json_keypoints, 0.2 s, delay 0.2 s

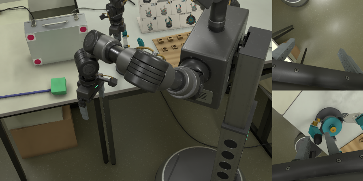R 605 -191 238, 0 -1 -100, 16 -99 1, 36. L 359 456 483, 0 0 -100, 0 100 0, 110. Base. Camera -198 1213 1494, 31 -63 -71, -91 -42 -3
{"right": {"points": [605.1, -190.1, 357.6, 600.6, -163.1, 237.4, 609.3, -218.5, 237.7]}, "left": {"points": [359.1, 455.6, 603.4, 359.1, 520.6, 483.4, 359.1, 390.6, 483.4]}, "base": [0.0, 0.0, 0.000]}

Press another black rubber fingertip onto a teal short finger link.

{"right": {"points": [597.9, -197.6, 399.1, 593.4, -170.5, 279.0, 602.2, -225.9, 279.3]}, "left": {"points": [358.8, 455.3, 603.4, 358.8, 520.3, 483.4, 358.8, 390.3, 483.5]}, "base": [0.1, -0.1, 0.000]}
